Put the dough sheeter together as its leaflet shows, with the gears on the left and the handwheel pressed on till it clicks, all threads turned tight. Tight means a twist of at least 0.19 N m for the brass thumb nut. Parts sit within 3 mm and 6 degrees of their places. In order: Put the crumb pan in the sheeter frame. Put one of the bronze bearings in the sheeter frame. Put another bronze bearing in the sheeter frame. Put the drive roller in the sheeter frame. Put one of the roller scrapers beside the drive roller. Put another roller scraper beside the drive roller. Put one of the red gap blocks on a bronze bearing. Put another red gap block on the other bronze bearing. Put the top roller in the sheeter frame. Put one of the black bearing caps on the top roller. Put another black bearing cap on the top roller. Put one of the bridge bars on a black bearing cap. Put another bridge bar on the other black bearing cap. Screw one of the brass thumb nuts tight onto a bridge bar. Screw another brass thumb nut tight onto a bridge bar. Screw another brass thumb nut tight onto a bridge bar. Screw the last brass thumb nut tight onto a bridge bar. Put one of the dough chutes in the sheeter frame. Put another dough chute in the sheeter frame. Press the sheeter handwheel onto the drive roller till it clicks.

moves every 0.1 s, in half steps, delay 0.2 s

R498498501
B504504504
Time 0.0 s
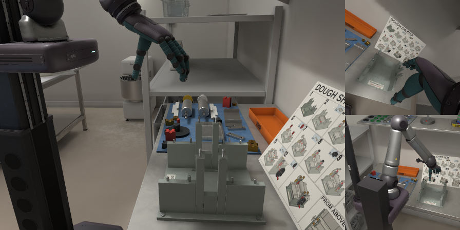C520 R491529399500600500598500481096t515488623i521606624m504606625r487607622l472604602e435405443

B513513515
R501500502 B524523528
B531529536
B530529534
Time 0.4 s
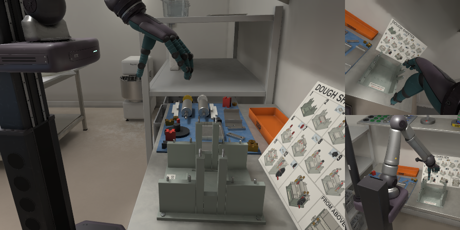C520 R495528404500600500599500483096t515488623i521606624m504606625r487607622l472604602e438405446

B521521525
B509509511
hold
hold
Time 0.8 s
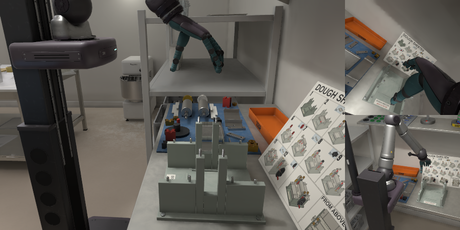C520 R515529424499600500600501492096t515488623i521606624m504606625r487607622l472604602e452405459

hold
hold
hold
hold
